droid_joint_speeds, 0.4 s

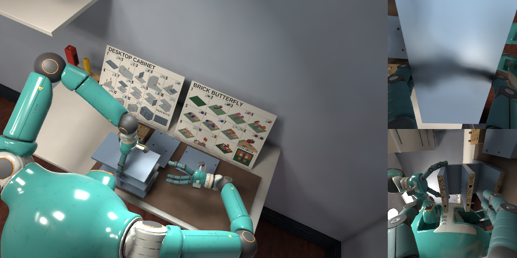R joints 46 69 -58 92 -10 71 -114, 376 -159 147, -22 98 -1, 0 -1 -100, 115, tips 0 -67 145, 12 65 147, -12 65 147. L joints 134 39 -110 117 -64 54 -91, 338 11 172, -1 0 -100, -100 0 1, 126, tips 0 79 142, 12 -74 145, -12 -74 145. Torso joints 469. Base. Camera -193 -351 1284, 58 14 -80, 41 -90 13

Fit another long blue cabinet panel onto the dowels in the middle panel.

[0.00, 0.00, 0.00, 0.00, 0.00, 0.00, 0.00, 0.10, 0.000, 0.006, 0.000, 0.000, -0.004, 0.000, 0.000, -0.005, 0.000, -0.01, -0.01, -0.01, 0.00, -0.02, -0.01, 0.01, 0.04, 0.000, 0.000, 0.000, 0.000, 0.000, 0.000, 0.000, 0.000, 0.000, -0.001, 0.000, 0.000, 0.000]
